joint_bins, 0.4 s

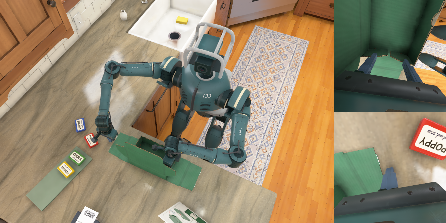R joints 112 51 -122 86 -75 77 -156, 510 -330 12, 0 0 -100, 11 -99 0, 0. L joints 93 22 -81 91 93 -100 -16, 465 55 77, 0 -1 -100, -100 -8 0, 72. Torso joints 346. Base. Camera 916 343 1402, -45 -30 -84, -53 85 -2

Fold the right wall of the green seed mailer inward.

128 126 129 129 129 129 132 1 128 128 128 128 128 128 128 168 128 128 128 128
